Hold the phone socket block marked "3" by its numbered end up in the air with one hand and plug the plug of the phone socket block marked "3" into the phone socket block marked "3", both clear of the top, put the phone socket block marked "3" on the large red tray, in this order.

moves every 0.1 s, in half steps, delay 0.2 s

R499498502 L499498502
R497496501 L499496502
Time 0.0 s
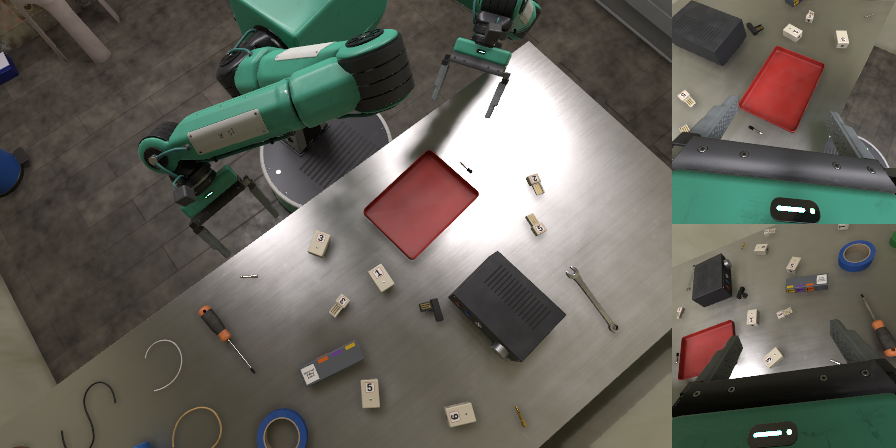C574 R448694298555563446423515438110e504634346 L554707372471565430412511546110e605739461

R497490501e504494501 L499488502e500492500
R497480503e504482500 L497478501e499482502
R499468504e504472500 L497468501e499470502
R499460504e504464500 L497460503e499464502
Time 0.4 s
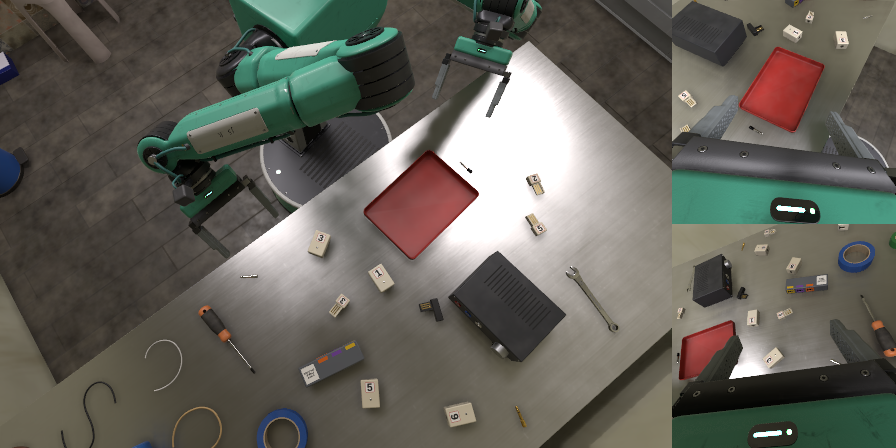C574 R448693297555563446423515438110e504634346 L554705372471565430412511546110e605739461

R499452502e505458504 L499452502e500456500
R497444501e504456506 L499444502e501450496
R497446501e504458506 L499446502e501450496
R499452502e505460504 L497452501e501456498
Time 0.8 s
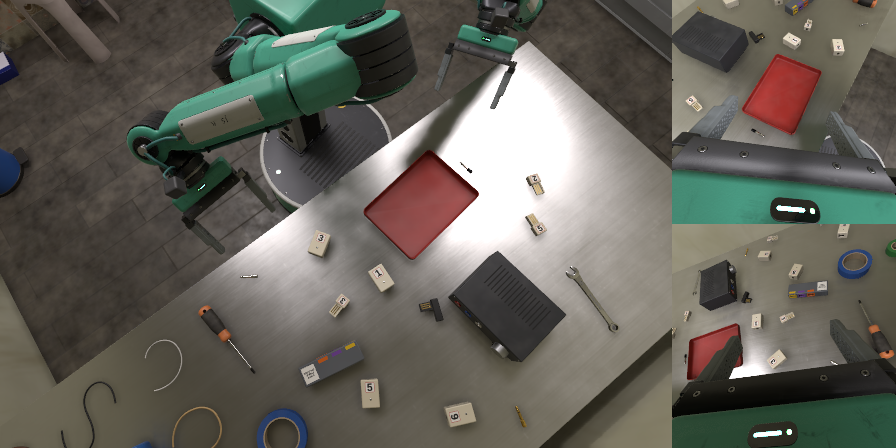C574 R448684298555563446423515438110e504626346 L554696372471565430412511546110e605731461

R499456502e504460501 L497456501e499460502
R499456502e504460500 L497456501e499458502
R497454501e504458500 L499454502e499458502
R497454501e504458501 L499454504e499456502
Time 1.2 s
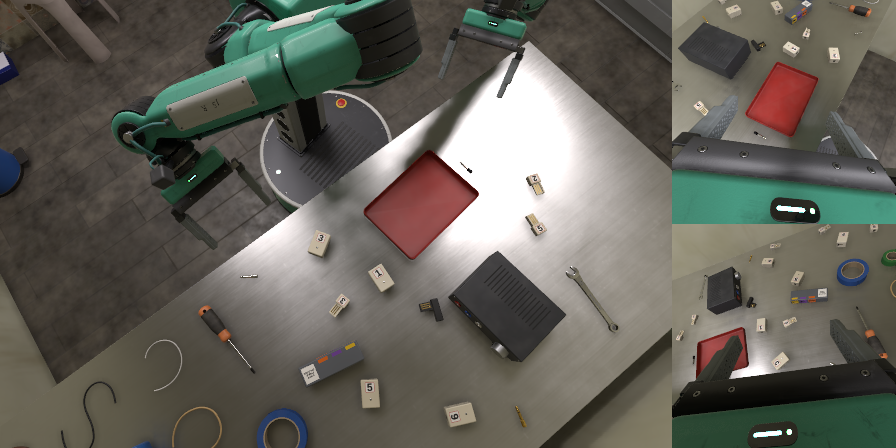C574 R448674298555563446423515438110e504616347 L554686372471565430412511546110e606720461

R497454501e504458501 L499454504e500456500
R499456504e504460501 L497456501e500458500
R499454504e504460501 L497454501e500458500
R499454502e504460501 L497454501e500458500
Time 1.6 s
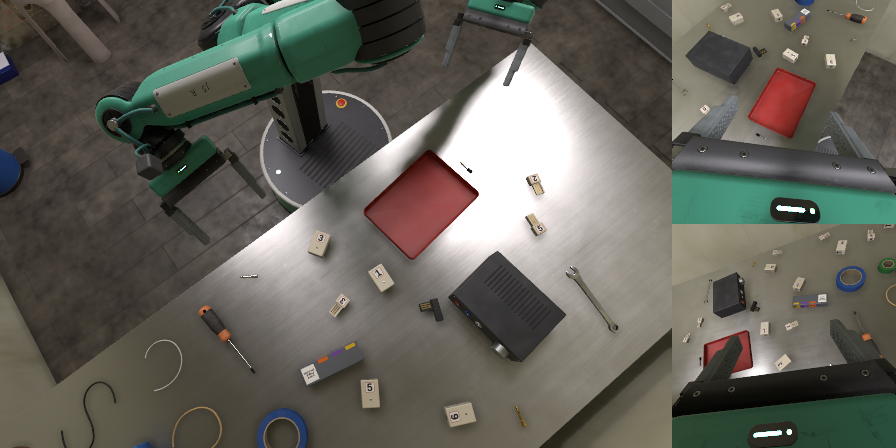C574 R448664298555563446423515438110e504607347 L554677372471565430412511546110e606711461

R497454501e504460501 L499452502e500458500
R497458501e504462500 L499458502e499460502
R497458501e504462500 L499458502e499460502
R499458502e504462500 L497458501e499460502
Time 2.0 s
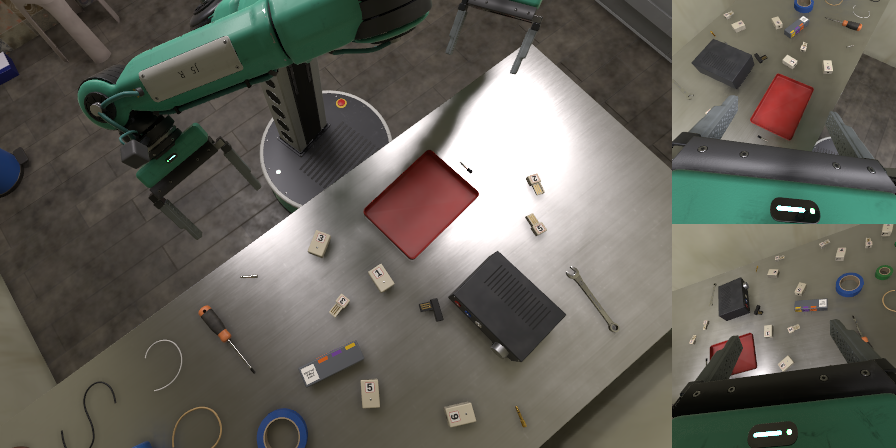C574 R448655298555563446423515438110e504598347 L554667372471565430412511546110e606702461

R499454504e504460501 L497454501e500458500
R497454503e504460501 L497456503e499458502
R497456501e504460501 L499456504e499460502
R499456502e504460501 L499456502e500460500
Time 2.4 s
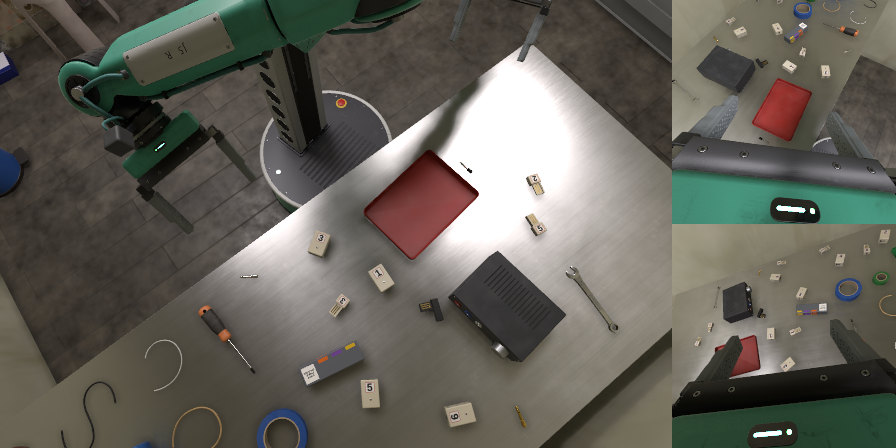C574 R448646298555563446423515438110e504589347 L554659372471565430412511546110e606693461

R499456502e504460501 L499456502e500460500
R497462503e505462498 L497460501e499462504
R497470503e502468494 L497470503e497470507
R497480501e503480497 L497480501e498482506
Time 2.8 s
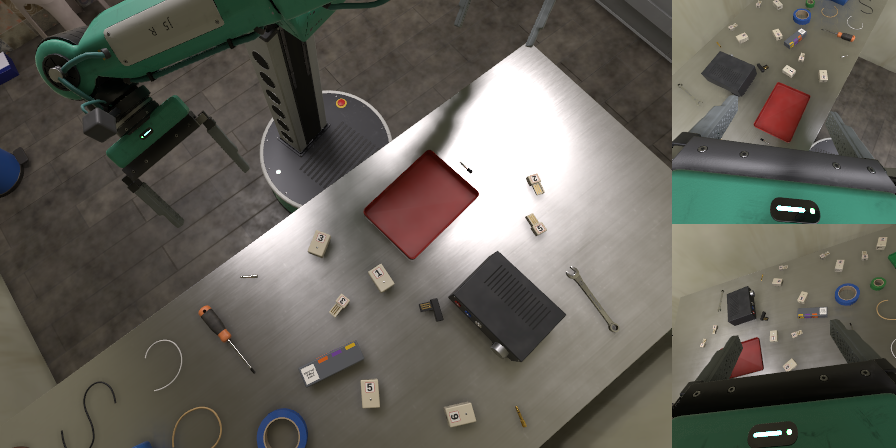C574 R448637298555563446423515438110e504580347 L554650372471565430412511546110e606684461

L499490502
hold
hold
hold
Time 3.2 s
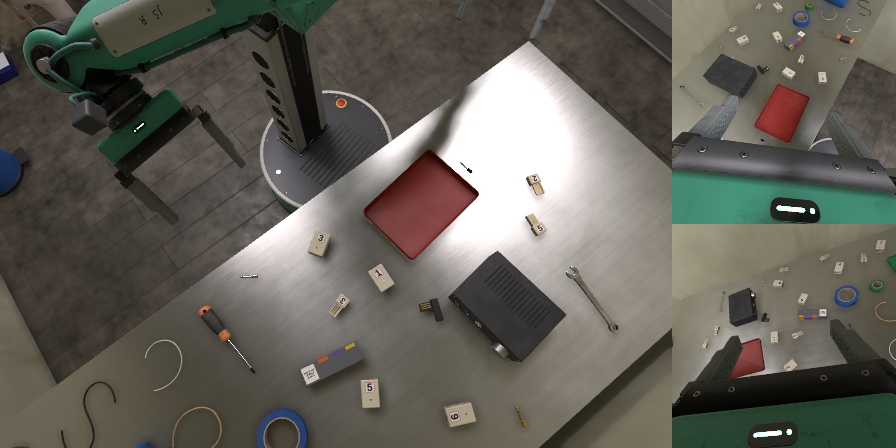C574 R447634297555563446423515438110e503574346 L554647372471565430412511547110e605679462

hold
B500500499
R499498504 B500500489
B499500472
B498500455
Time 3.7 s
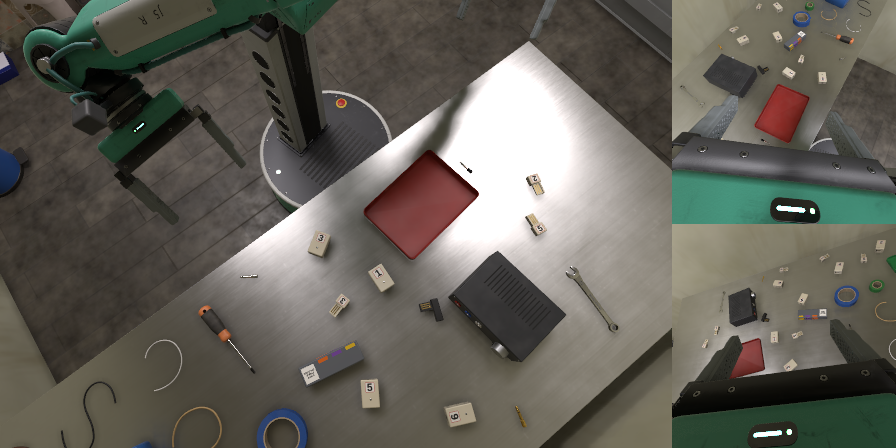C574 R447634298555563446423515438110e503574346 L554647372471565430412511546110e606679461

B498500445
B498500443
B498501449
B498501462
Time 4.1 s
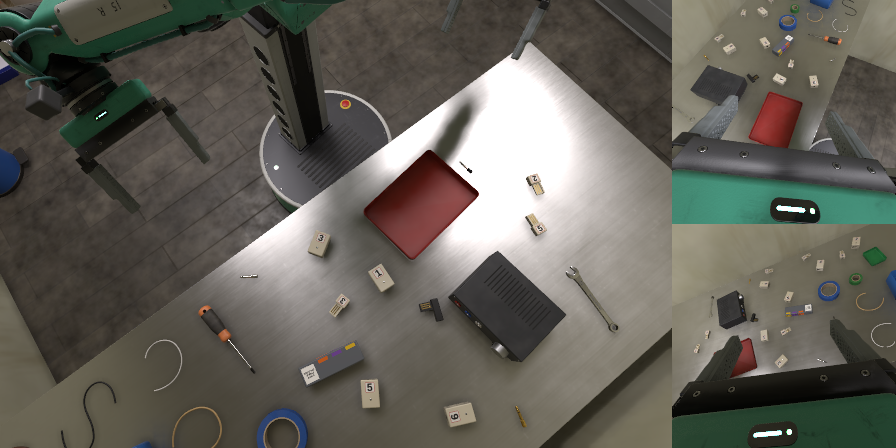C574 R430634301549563440416515448110e491574343 L545647363463565434418511556110e606679446

B499500481
hold
hold
hold
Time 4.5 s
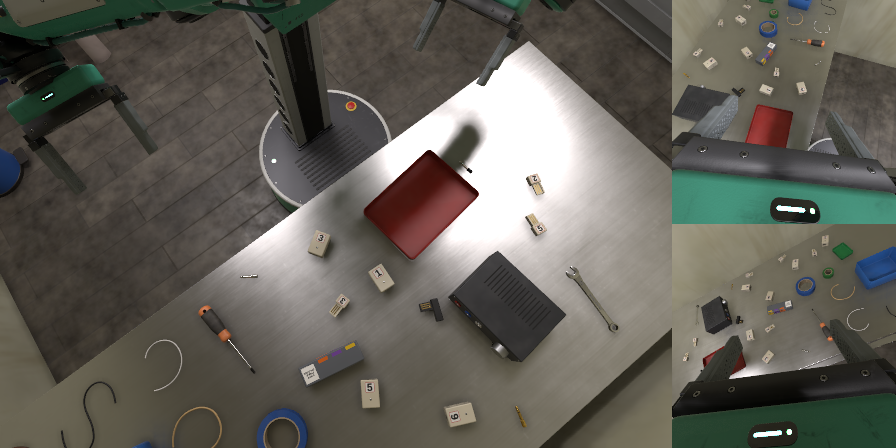C574 R413634306542563435411515457110e479574341 L534646355456565438425511565110e604679430

hold
hold
hold
hold
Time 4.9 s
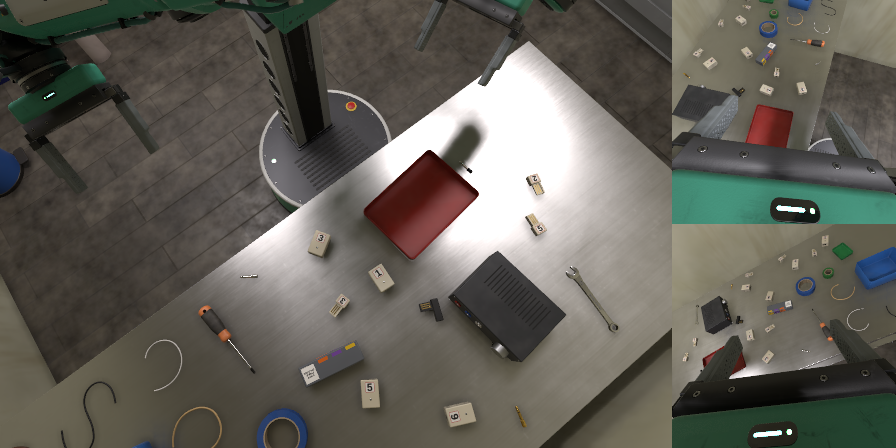C574 R414634306542563435411515457110e479574341 L534647355456565438425511565110e604679430

hold
L485520492502498500460
L470546482504494499460
L452572471508492497468
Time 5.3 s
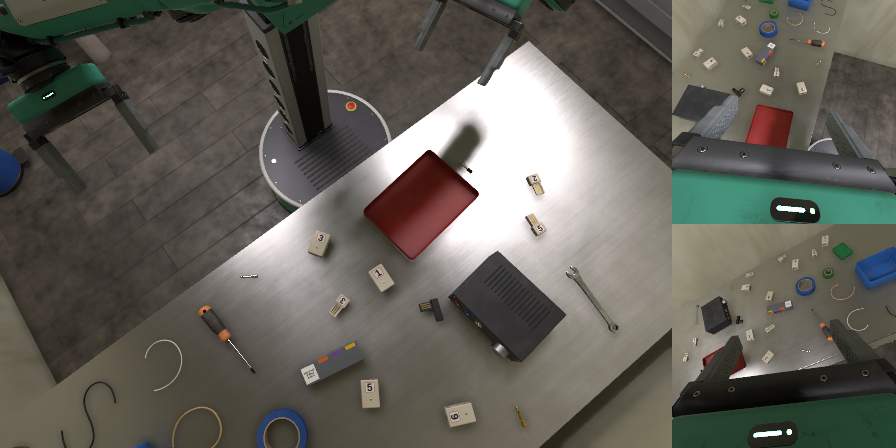C574 R414634306542563435411515457110e479574341 L534647355456565438425511565110e604679430

L442588466510488497500
L437596461510488497500
L437598461510488497500
L439598461512488498500
